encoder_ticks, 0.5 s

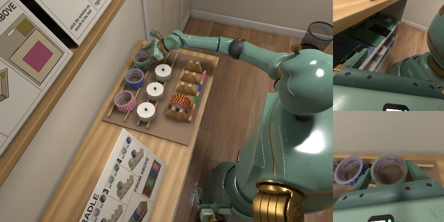R joints 63 42 -47 67 -126 45 -19, 733 -337 925, 78 26 -58, 32 -95 1, 93. L joints -35 66 -23 132 112 -12 88, 218 160 796, 34 -81 -47, -93 -37 -4, 110. Torso joints 294. Camera 306 414 1823, 19 -47 -86, -94 -35 -1
2759,2529,1509,2813,609,2560,1832,93,1651,2794,1787,3546,3318,1913,3051,110,294

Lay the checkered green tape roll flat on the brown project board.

2756,2526,1509,2809,610,2556,1831,110,1651,2793,1787,3546,3319,1913,3051,110,294
